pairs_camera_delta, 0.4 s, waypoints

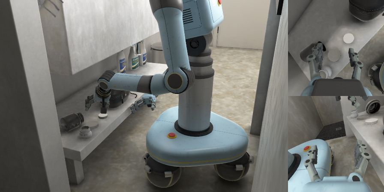R -12 75 1448, -34 49 -80, -90 9 43, 101. L -233 57 1306, -36 53 77, 93 12 35, 74. Camera 657, -3 -92 -40

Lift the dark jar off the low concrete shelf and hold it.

R: position x=-1 y=+0 z=+0 rotation rx=+0.3 ry=+0.0 rz=+0.0 | L: position x=-55 y=+21 z=-6 rotation rx=-37.1 ry=+10.7 rz=+21.8 grip=+10
